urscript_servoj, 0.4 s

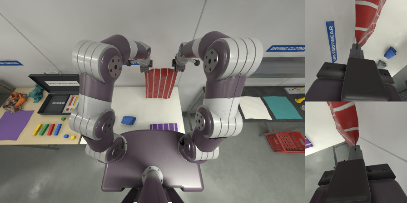R joints -4 18 9 99 -4 30 -82, 544 -161 1283, 41 0 -91, 91 -1 41, 3. L joints -20 19 13 91 -15 34 -59, 543 46 1280, 42 0 -91, -91 1 -42, 2. Torso joints 916. Base. Head 0 60. Camera 10 -1 1775, 50 0 -87, 0 -100 0
servoj([-0.0738, 0.3091, 0.1528, 1.7326, -0.0636, 0.5209, -1.4353]) # right
rq_move(248) # right
servoj([-0.3520, 0.3372, 0.2326, 1.5880, -0.2651, 0.5877, -1.0379]) # left
rq_move(248) # left
set_torso([0.916])
set_base([0.000, 0.000, 0.0000])
set_head([0.0003, 1.0477])

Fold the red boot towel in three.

servoj([-0.0739, 0.3086, 0.1530, 1.7331, -0.0640, 0.5201, -1.4355]) # right
rq_move(249) # right
servoj([-0.3519, 0.3369, 0.2327, 1.5883, -0.2654, 0.5873, -1.0368]) # left
rq_move(250) # left
